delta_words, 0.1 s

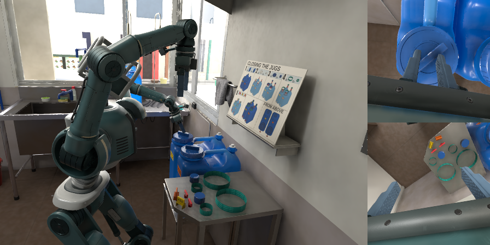R 6 166 864, 0 100 0, 14 0 99, 110. L 26 533 1437, 44 90 7, 13 1 -99, 28. Base. Camera 1482, 2 32 95, 100 -6 0

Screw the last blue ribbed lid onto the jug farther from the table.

R right 0 L left 1 away 1 tipnear 2 ccw 22 tipleft 4 B500500500
